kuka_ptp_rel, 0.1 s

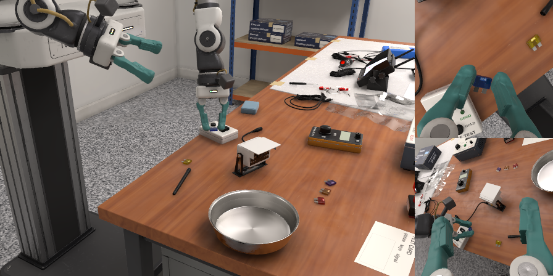R joints -1 22 -23 144 -63 -65 -138, 431 -170 263, 74 52 -42, 40 -85 -35, 72. L joints 2 53 17 112 27 2 -73, 444 37 65, 21 -27 -94, -80 -60 0, 18. Torso joints 697. Camera 867 -736 449, -45 79 -43, 87 50 0

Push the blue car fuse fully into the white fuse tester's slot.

L: PTP_REL {A1 2.73, A2 0.69, A3 1.39, A4 -1.11, A5 -4.16, A6 3.18, A7 -4.72}
L: GRIP(16.9)
